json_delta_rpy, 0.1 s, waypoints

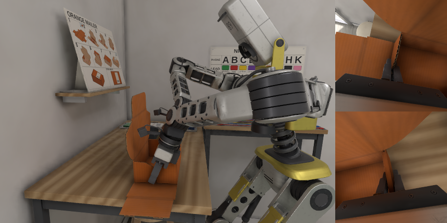R 436 -59 39, 43 -12 -90, -24 -97 2, 15. L 477 148 29, 36 -9 -93, -24 -97 0, 3. Base. Camera 505 742 349, -12 -98 -18, -99 12 1

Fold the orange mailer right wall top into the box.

{"right": {"position": {"x": -0.1, "y": -0.3, "z": 0.9}, "rotation": {"roll": -0.4, "pitch": -0.8, "yaw": -0.4}, "grip": 0.00}, "left": {"position": {"x": -6.4, "y": 4.0, "z": 63.4}, "rotation": {"roll": 2.1, "pitch": 9.2, "yaw": 0.5}, "grip": 0.08}, "base": {"forward": -0.5, "left": -0.1, "turn_left": 0.0}}
